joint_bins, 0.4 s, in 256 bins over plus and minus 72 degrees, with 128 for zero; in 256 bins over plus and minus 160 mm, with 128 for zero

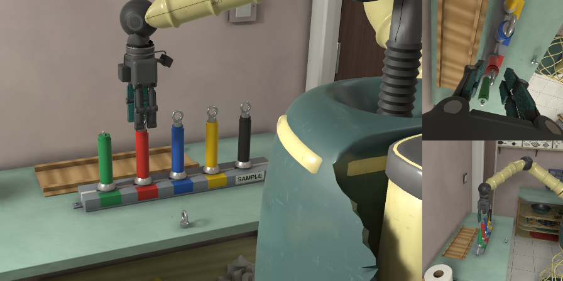R joints 123 8 58 84 127 71 149, 774 117 202, 0 0 -100, -100 -1 0, 42. Torso joints 553. Base. Camera -543 506 709, 85 -37 -38, -39 -92 2

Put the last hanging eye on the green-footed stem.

130 129 131 127 129 132 122 96 128 128 128 128
